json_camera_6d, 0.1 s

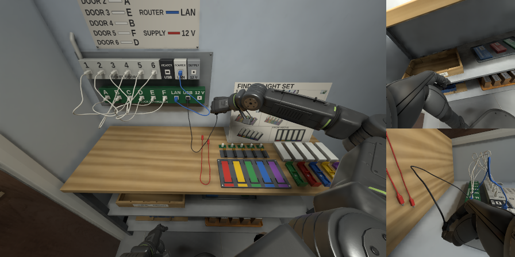R 108 -77 608, 2 8 100, -100 -1 2, 5, tips 13 26 104, 14 51 106, 6 38 53, -8 36 47, -18 35 43. L -103 443 507, 39 76 53, 28 45 -85, 81, tips 13 10 103, 18 -89 104, 3 -90 105, -11 -90 102, -24 -88 86. Base. Head -24 40. Camera 1326, 0 -76 -64
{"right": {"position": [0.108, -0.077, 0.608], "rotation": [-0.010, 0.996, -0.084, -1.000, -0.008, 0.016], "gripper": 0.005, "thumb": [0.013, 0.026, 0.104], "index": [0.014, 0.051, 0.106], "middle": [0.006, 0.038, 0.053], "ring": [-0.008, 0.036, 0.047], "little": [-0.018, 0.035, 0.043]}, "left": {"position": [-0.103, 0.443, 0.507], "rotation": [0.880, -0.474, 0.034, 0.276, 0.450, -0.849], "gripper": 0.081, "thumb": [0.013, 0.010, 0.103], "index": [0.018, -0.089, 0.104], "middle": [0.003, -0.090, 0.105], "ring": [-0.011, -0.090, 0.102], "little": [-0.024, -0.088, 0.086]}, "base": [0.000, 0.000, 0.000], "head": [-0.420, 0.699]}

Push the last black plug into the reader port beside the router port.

{"right": {"position": [0.107, -0.129, 0.561], "rotation": [-0.008, 0.996, -0.085, -1.000, -0.007, 0.015], "gripper": 0.000, "thumb": [0.014, 0.037, 0.102], "index": [0.015, 0.040, 0.101], "middle": [0.006, 0.038, 0.053], "ring": [-0.008, 0.035, 0.047], "little": [-0.018, 0.034, 0.044]}, "left": {"position": [-0.103, 0.443, 0.507], "rotation": [0.880, -0.474, 0.035, 0.276, 0.450, -0.849], "gripper": 0.081, "thumb": [0.013, 0.010, 0.103], "index": [0.018, -0.089, 0.104], "middle": [0.003, -0.089, 0.105], "ring": [-0.011, -0.090, 0.102], "little": [-0.024, -0.088, 0.086]}, "base": [0.000, 0.000, 0.000], "head": [-0.419, 0.699]}
